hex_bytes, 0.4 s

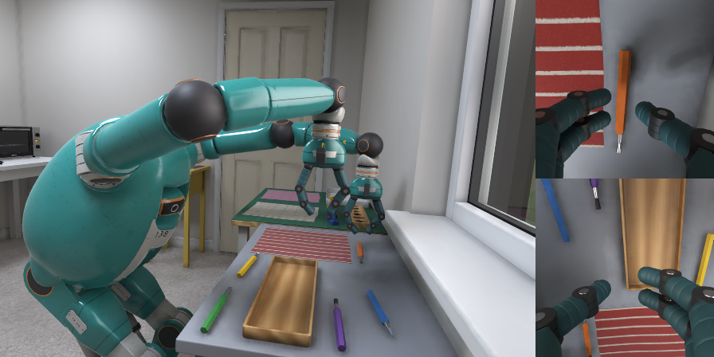R 120 161 717, 0 100 0, -98 0 19, 24, tips 0 -21 146, 12 20 147, -12 20 147. L 282 267 944, 0 100 -1, 98 0 -21, 22, tips 0 18 145, 12 -20 146, -12 -20 146. Base. Camera 335, 1 14 99, 100 -5 0

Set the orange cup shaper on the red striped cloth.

800800800800800800CD68008008008008008008008008007B57D999780780081BC4B80082380A8008008008008008008037FF7FA
